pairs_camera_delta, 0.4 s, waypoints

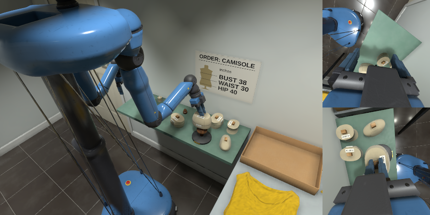R 255 33 1197, 40 83 39, -56 56 -62, 15. L -282 -142 1484, 14 77 62, 30 -63 71, 94. Base. Camera 1778, -10 -78 -61

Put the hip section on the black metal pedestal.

R: position x=-2 y=+24 z=-13 rotation rx=+0.1 ry=+3.1 rz=+2.4 grip=-9 | L: position x=+0 y=+0 z=+1 | base forward=+0 left=+0 turn_left=+0.0
